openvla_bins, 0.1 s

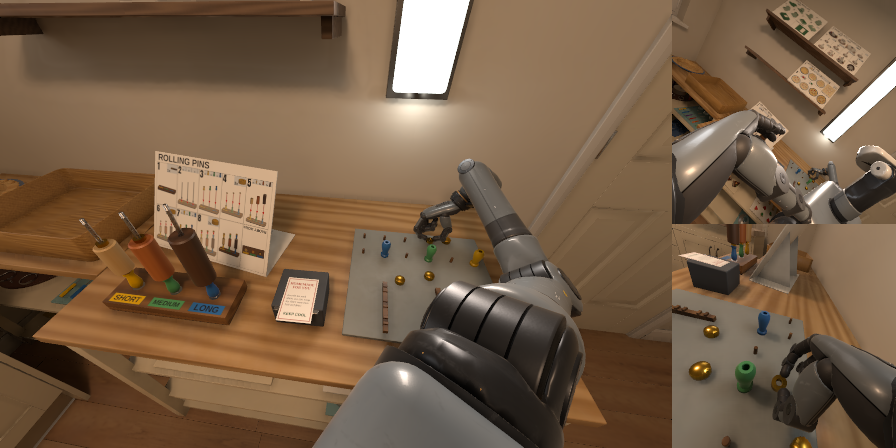R 292 51 763, -8 93 36, -92 -21 34, 6, tips 17 29 108, 25 59 109, 6 44 64, -13 41 57. L -282 165 -164, 81 -16 56, 55 54 -64, 96, tips 17 13 122, 29 -106 123, 6 -107 125, -18 -107 121. Base. Head -49 40. Camera 568, 0 -77 -64

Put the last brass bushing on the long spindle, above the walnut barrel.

111 122 123 127 130 129 0 129 129 128 128 127 128 128 128 128 128 129 128 128 128 128 128 128 128 255 128 128 128 128 128 128 128 128 128 128 128 128 128 128 128 128 128
